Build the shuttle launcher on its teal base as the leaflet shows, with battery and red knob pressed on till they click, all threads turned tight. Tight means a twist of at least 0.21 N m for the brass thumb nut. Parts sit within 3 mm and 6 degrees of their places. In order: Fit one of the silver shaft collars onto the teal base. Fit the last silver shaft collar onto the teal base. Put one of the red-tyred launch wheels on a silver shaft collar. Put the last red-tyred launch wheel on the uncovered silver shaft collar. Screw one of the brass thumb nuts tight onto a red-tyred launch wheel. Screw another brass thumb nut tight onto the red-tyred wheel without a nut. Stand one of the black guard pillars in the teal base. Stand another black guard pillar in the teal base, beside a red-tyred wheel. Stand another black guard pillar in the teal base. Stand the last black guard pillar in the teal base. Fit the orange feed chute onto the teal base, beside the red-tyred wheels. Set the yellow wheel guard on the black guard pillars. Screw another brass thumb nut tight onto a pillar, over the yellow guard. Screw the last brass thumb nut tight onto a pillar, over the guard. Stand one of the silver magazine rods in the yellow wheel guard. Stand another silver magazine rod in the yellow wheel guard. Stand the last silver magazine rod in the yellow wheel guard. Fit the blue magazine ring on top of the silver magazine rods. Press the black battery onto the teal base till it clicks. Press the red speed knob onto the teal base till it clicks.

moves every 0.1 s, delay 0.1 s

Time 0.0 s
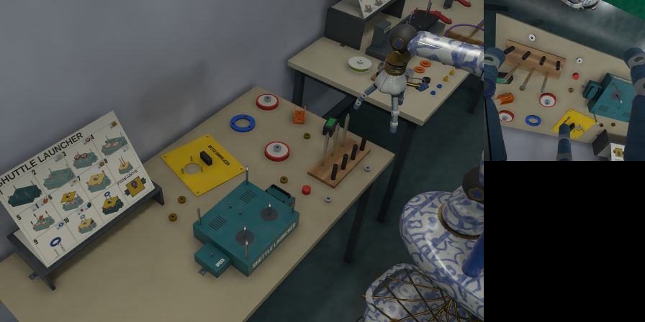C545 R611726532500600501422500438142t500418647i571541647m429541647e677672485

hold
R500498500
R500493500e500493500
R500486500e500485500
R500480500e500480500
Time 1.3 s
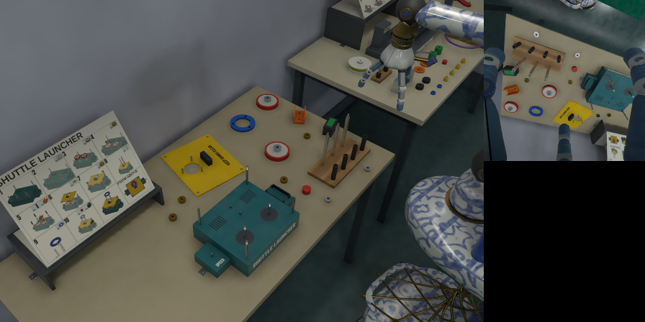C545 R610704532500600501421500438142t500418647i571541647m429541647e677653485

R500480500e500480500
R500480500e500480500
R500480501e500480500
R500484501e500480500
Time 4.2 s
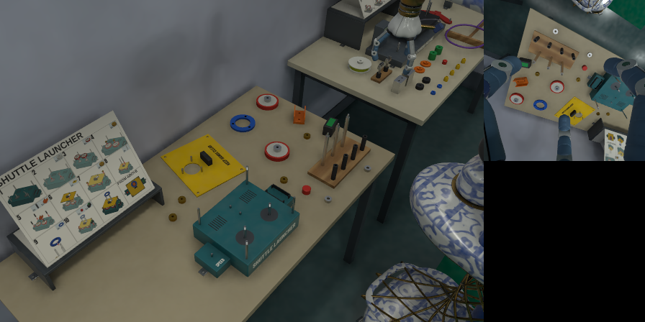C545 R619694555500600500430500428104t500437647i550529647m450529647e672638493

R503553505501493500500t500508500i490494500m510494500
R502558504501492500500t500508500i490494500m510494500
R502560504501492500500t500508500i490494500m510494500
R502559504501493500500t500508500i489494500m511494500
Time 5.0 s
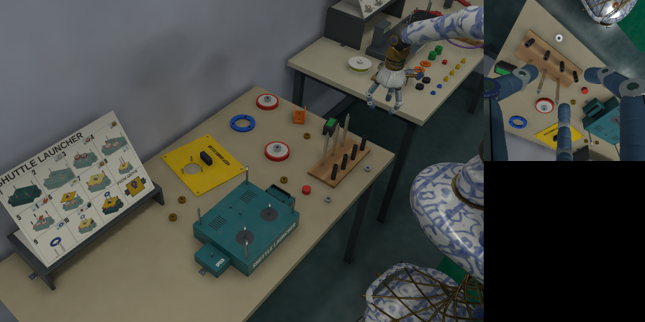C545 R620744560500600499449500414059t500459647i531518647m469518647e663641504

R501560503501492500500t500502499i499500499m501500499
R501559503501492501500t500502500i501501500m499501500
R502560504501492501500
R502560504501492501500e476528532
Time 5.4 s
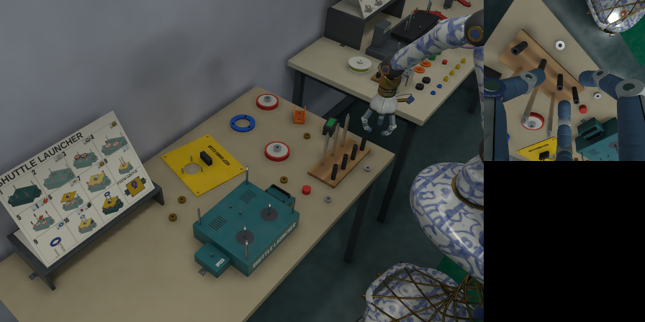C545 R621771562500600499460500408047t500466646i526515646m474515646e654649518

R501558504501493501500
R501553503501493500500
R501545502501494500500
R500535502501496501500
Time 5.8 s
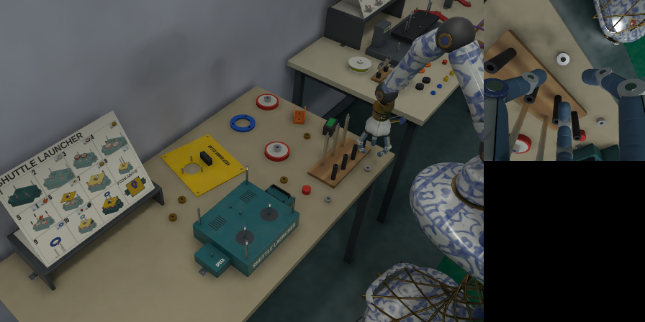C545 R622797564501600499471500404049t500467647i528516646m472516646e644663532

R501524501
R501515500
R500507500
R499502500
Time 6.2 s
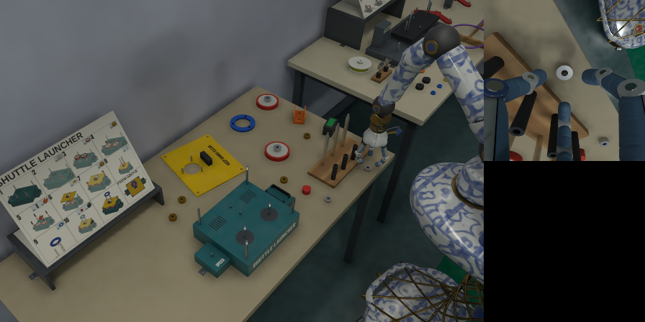C545 R622809564500600500475500403049t500467647i528516646m472516646e641672539

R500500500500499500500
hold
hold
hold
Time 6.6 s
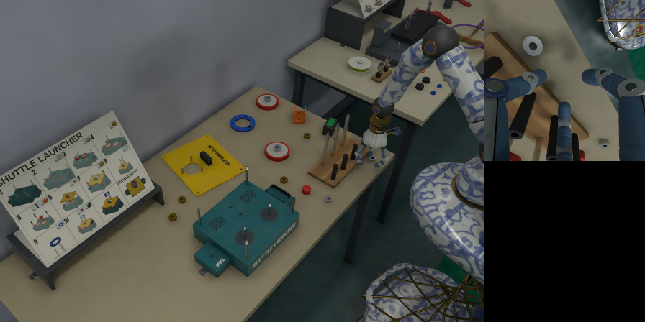C545 R622809565500600500476500403049t500467647i528516646m472516646e641672539

hold
R508498495500502500500
R517495490500504500500
R522494488500504500500
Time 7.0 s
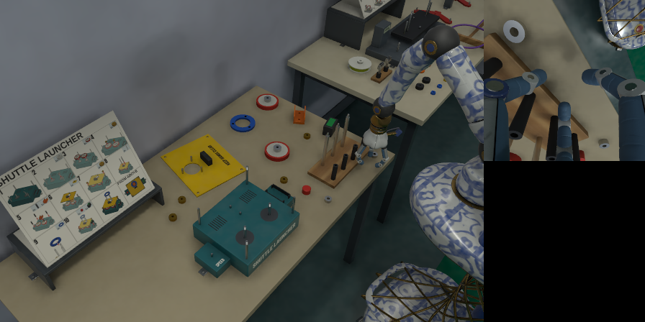C545 R623809564500600500475500403049t500467647i528516646m472516646e641671539

R523495488500504500500
R522496488500504500500
R521497488500504500500
R523499488500504499500
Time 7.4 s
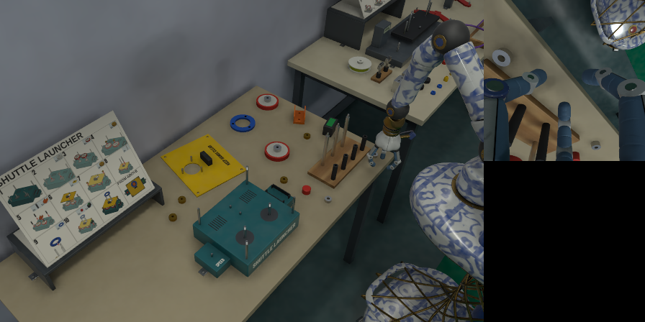C545 R633807558499600500469500405049t500467647i528516646m472516646e646666538

R523501487499504499500
R516505491499503500500
R508508496500502500500
R503506498
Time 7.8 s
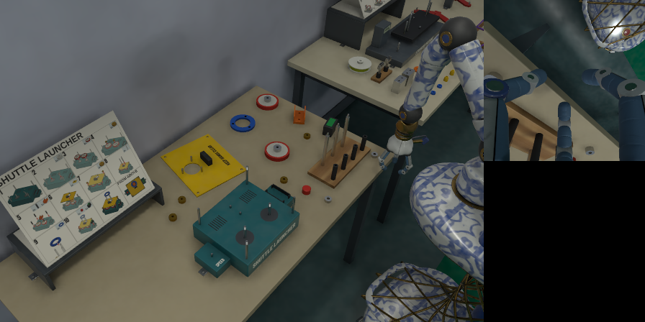C545 R642808553500600500463500407049t500467647i528516646m472516646e651665539

R501502499
hold
hold
hold
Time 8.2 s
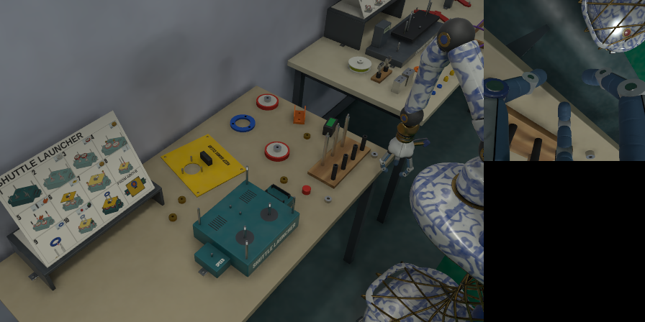C545 R643809553500600500462500407049t500467647i528516646m472516646e650667540

B502507500
B507519500
B511532500
B514542500
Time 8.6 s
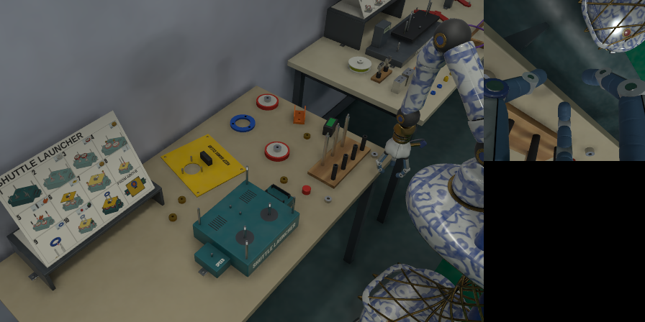C545 R637809551500600500462500407049t500467647i528516646m472516646e646667539

B517550499
B519554499
B519555500
R500500500 B518554500
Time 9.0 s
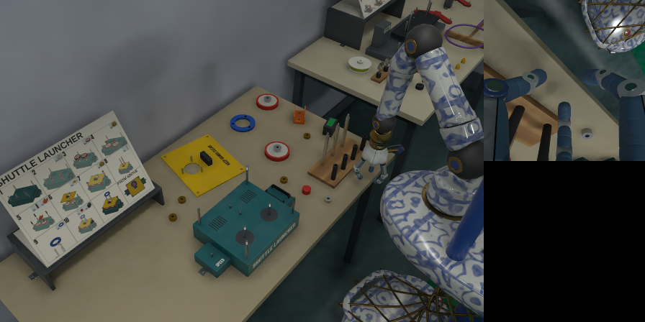C545 R615809543500600500462500407049t500467647i528516646m472516646e625667531

B516548500
B514540500
B510529499
B505516499
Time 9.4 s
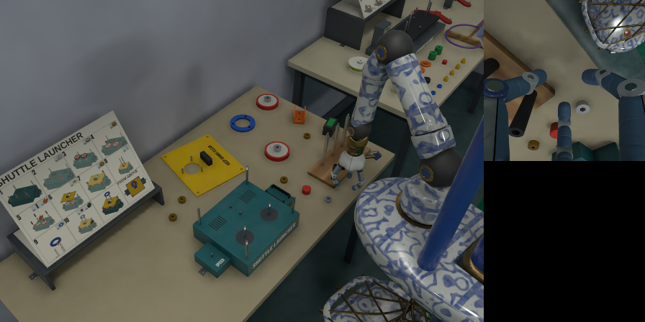C545 R595809536500600500462500407049t500467647i528516646m472516646e604667524

hold
hold
hold
hold
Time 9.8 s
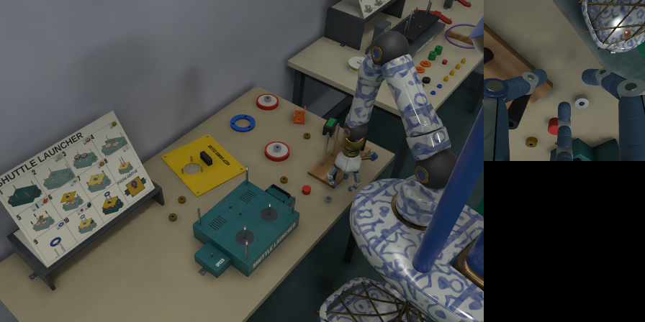C545 R593809535500600500462500407049t500467647i528516646m472516646e600667522

hold
hold
R502494501500503500500
R506489503500506500500
R516491508500509500500
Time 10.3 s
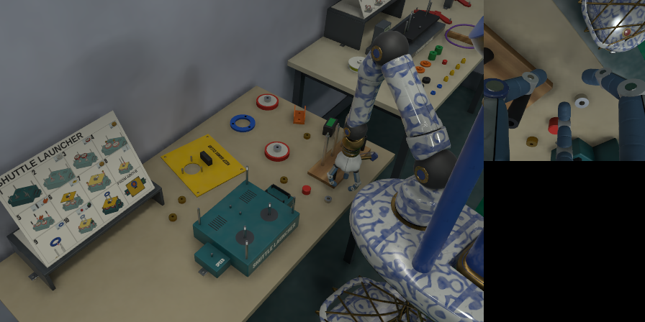C545 R593808535500600500460500408049t500467647i528516646m472516646e601666522

R527495513500511500500
R537498518500514500500
R543500520500516500500
R547500517500517500500
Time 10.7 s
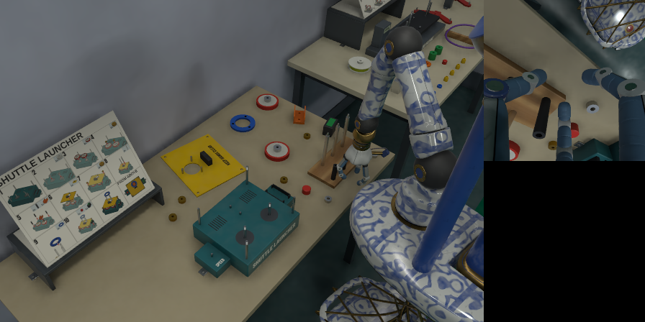C545 R607806542500600500442500418049t500467647i528516646m472516646e615664525

R549500512500517500500
R550500508500517500500
R550500503500517500500
R550499499500517499500
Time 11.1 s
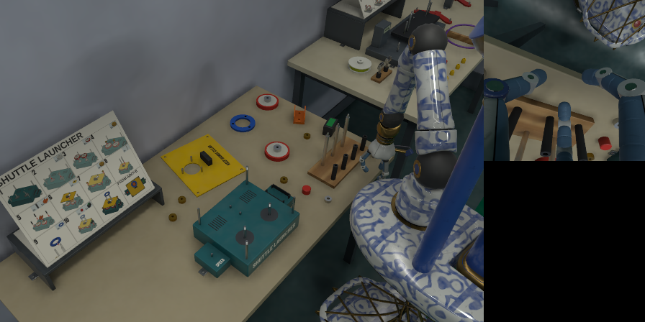C545 R627806547499600500425500434049t500467647i528516646m472516646e629664528

R550499495500517499500
R545500490500516500500
R540500486500515500500
R531501486500512499500
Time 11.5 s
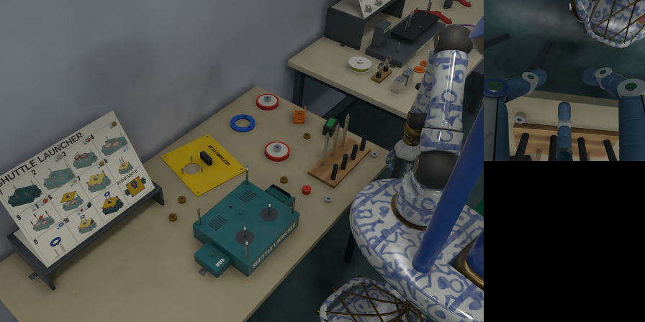C545 R649806544499600500411500455049t500467647i528516646m472516646e645664526

R524503488500509499500
R514506493500505500500
R506508497500502500500
R501506499
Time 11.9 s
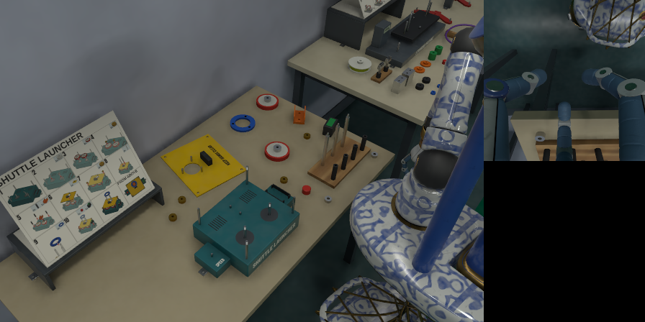C545 R660807539500600500405500468049t500467647i528516646m472516646e654665524

hold
hold
hold
B501504500
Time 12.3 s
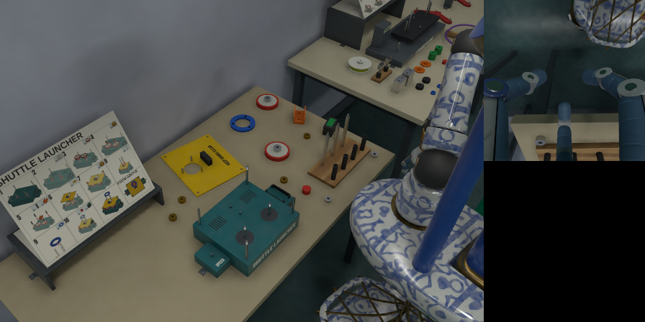C545 R660809539500600500405500469049t500467647i528516646m472516646e655666525

B503516500
B505529500
B506538501
R500499500 B506540501
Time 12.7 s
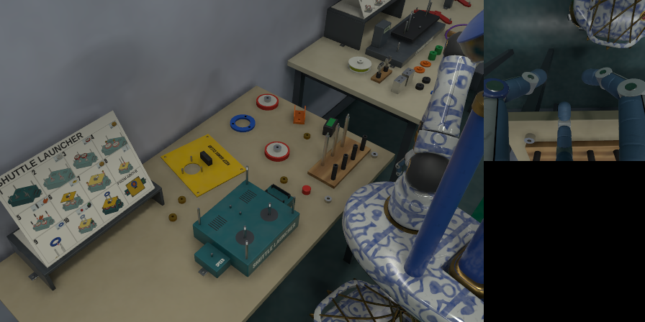C545 R649809533500600500405500469049t500467647i528516646m472516646e644666519

B505534500
B504523500
hold
hold
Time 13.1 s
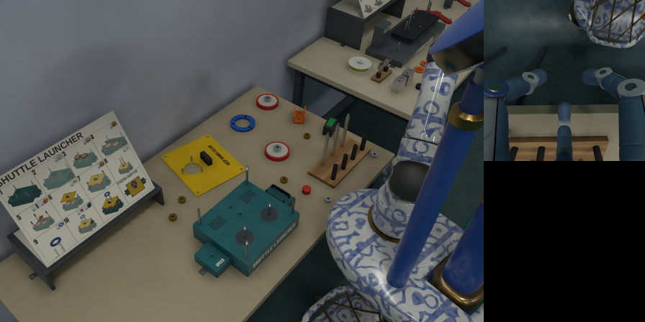C545 R640808528500600501405500469049t500467647i528516646m472516646e635666514

hold
hold
hold
hold
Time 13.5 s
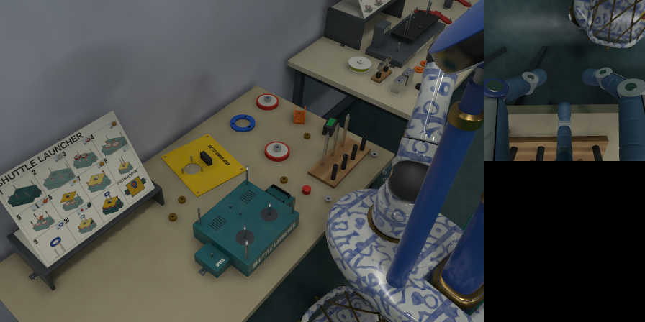C545 R640809528500600500405500469049t500467647i528516646m472516646e635666514

hold
hold
R508499499500503500500
R518497498500506500500
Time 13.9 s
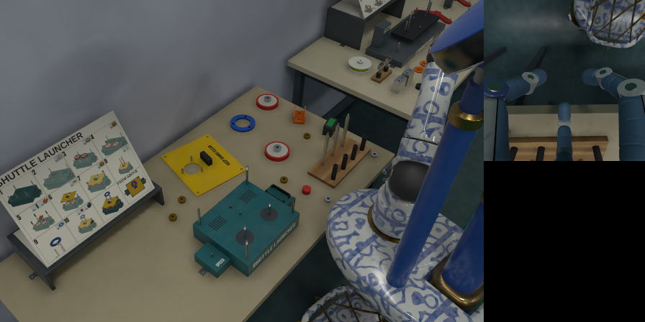C545 R641809528500600500405500469049t500467647i528516646m472516646e635666514

R526496496500509500500
R531496493500511500500
R527497490500510500500
R522498489500509500500
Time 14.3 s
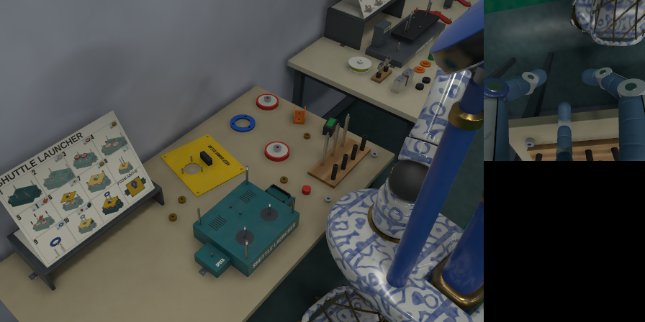C545 R653807526500600500401500483049t500467647i528516646m472516646e642665510

R521499489499508500500
R522501490499508500500
R516506494500506500500
R507509497500503500500
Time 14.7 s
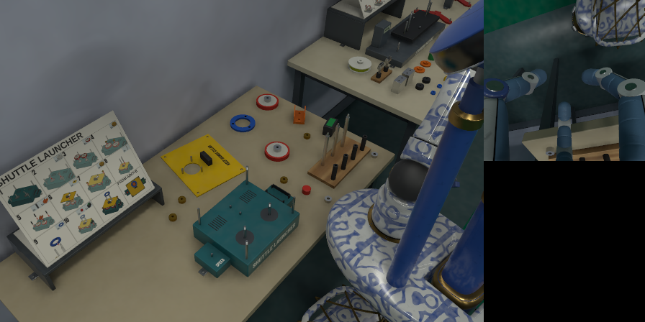C545 R662807521500600500400500496049t500467647i528516646m472516646e650666505

R502506499
hold
hold
hold
B499504500
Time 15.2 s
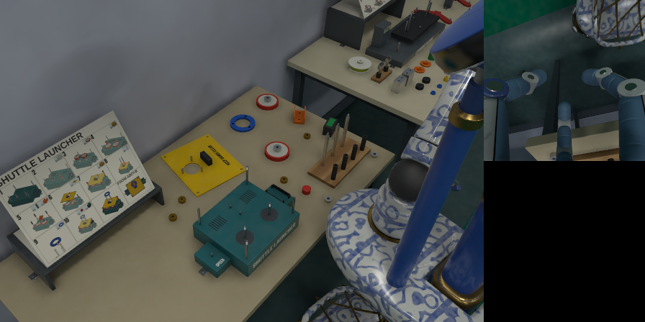C545 R663810521500600500400500497049t500467647i528516646m472516646e652668506

B498512500
B496521500
B495525500
B496521500
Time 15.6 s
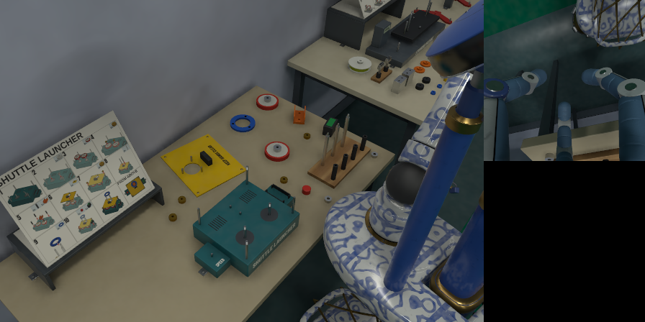C545 R659810516500600500400500497049t500467647i528516646m472516646e647668500

B498510500
hold
hold
hold
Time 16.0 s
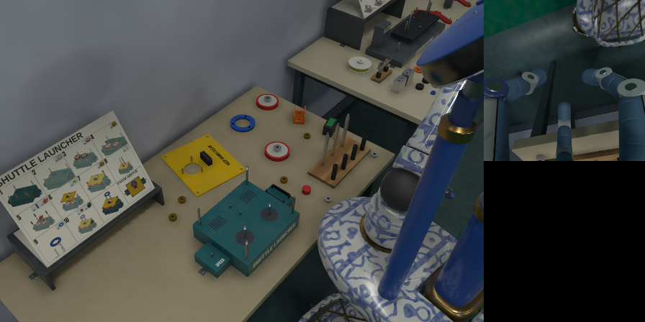C545 R656810513500600500400500497049t500467647i528516646m472516646e645668498

hold
hold
R504497494500502500500
R508495487500505500500
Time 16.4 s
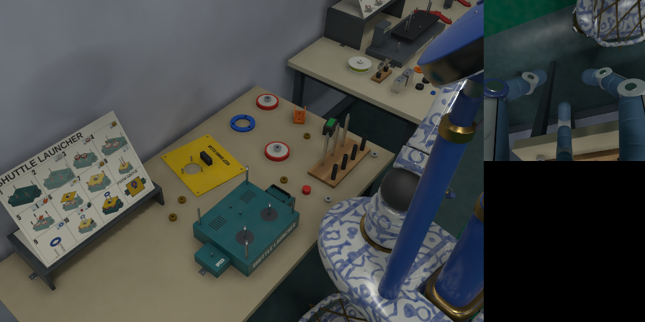C545 R656810513500600500400500497049t500467647i528516646m472516646e645668498

R511495485500506500500
R512496485500506500500
R509498483500507500500
R505501482500507500500
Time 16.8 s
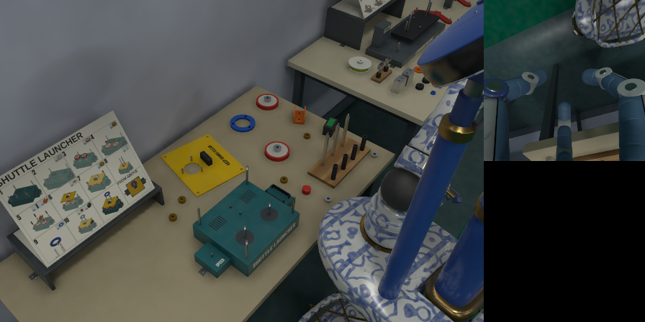C545 R661807506500600500400500507049t500467647i528516646m472516646e649665491

R502506487
R500509494500502500500
R500506498
hold
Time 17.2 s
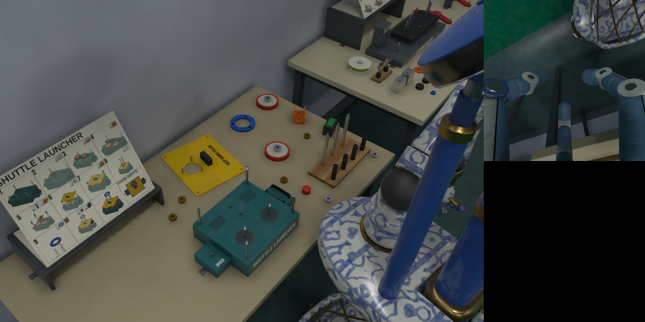C545 R662810501499600500401499512049t500467647i528516646m472516646e652667490

hold
hold
R497497508500501500500
R493495518500503500500
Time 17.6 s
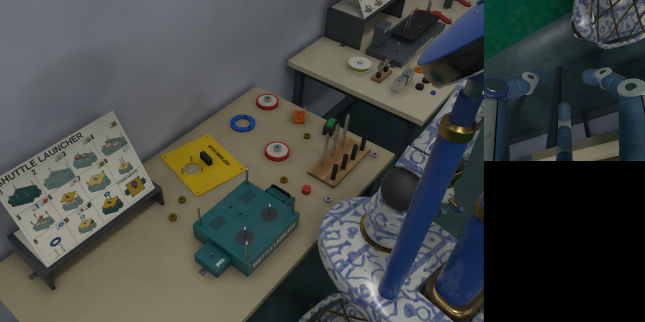C545 R662810501500600500401499513049t500467647i528516646m472516646e652668491

R489493531499505500500
R485492541499508501500
R482493549500509502500
R481495554500509502500
